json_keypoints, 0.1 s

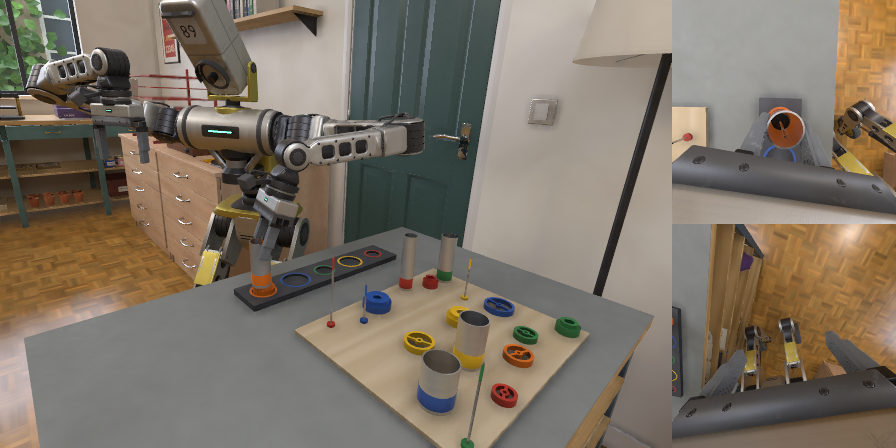R 310 -140 264, 0 0 -100, 0 -100 0, 110. L 385 261 111, 26 -24 -94, -68 -73 0, 41. Base. Camera 1043 619 427, -91 -27 -32, -30 95 4
{"right": {"points": [310.1, -140.3, 383.8, 310.4, -74.9, 264.1, 310.3, -204.9, 263.6]}, "left": {"points": [353.2, 290.0, 223.0, 363.8, 238.9, 110.6, 405.4, 283.8, 110.9]}, "base": [0.0, 0.0, 0.000]}

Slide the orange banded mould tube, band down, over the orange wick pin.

{"right": {"points": [311.6, -139.1, 383.5, 311.7, -73.9, 263.7, 311.6, -203.9, 263.4]}, "left": {"points": [352.0, 290.4, 199.6, 364.7, 244.1, 86.7, 399.2, 281.4, 86.7]}}
